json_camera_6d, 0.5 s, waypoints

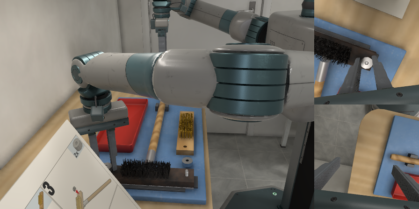R 26 -195 1157, 4 90 44, -6 44 -89, 128. L -130 158 706, 4 90 44, -93 19 -31, 27. Camera 505, -4 -90 -44
{"right": {"position": [0.026, -0.195, 1.157], "rotation": [0.997, -0.010, -0.071, -0.059, 0.444, -0.894], "gripper": 0.128}, "left": {"position": [-0.130, 0.158, 0.706], "rotation": [0.364, 0.395, -0.844, -0.931, 0.190, -0.312], "gripper": 0.027}}

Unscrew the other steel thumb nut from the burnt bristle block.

{"right": {"position": [0.026, -0.195, 1.157], "rotation": [0.997, -0.010, -0.070, -0.059, 0.444, -0.894], "gripper": 0.128}, "left": {"position": [-0.130, 0.157, 0.706], "rotation": [0.231, 0.417, -0.879, -0.972, 0.134, -0.192], "gripper": 0.038}}
